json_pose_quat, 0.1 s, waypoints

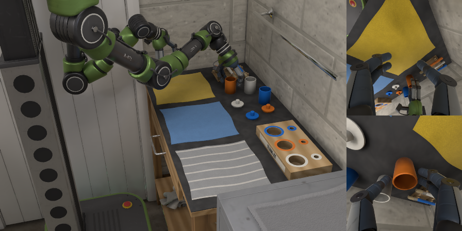R 659 125 853, 20 14 -97, -57 82 0, 59, tips 0 -38 146, 12 37 146, -12 37 146. L 428 253 919, 34 0 -94, 72 64 26, 54, tips 0 36 146, 12 -35 146, -12 -35 146. Base. Camera 112 -1330 1649, 17 83 -53, 97 -22 -5
{"right": {"position": [0.659, 0.125, 0.853], "rotation": [0.116, -0.296, 0.948, 0.036], "gripper": 0.059, "thumb": [0.000, -0.038, 0.146], "index": [0.012, 0.037, 0.146], "middle": [-0.012, 0.037, 0.146]}, "left": {"position": [0.428, 0.253, 0.919], "rotation": [0.157, 0.416, 0.893, 0.074], "gripper": 0.054, "thumb": [0.000, 0.036, 0.146], "index": [0.012, -0.035, 0.146], "middle": [-0.012, -0.035, 0.146]}, "base": [0.000, 0.000, 0.000]}

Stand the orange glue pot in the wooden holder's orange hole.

{"right": {"gripper": 0.047, "thumb": [0.000, -0.032, 0.146], "index": [0.012, 0.031, 0.146], "middle": [-0.012, 0.031, 0.146]}, "left": {"rotation": [0.157, 0.412, 0.895, 0.070], "thumb": [0.000, 0.036, 0.145]}}
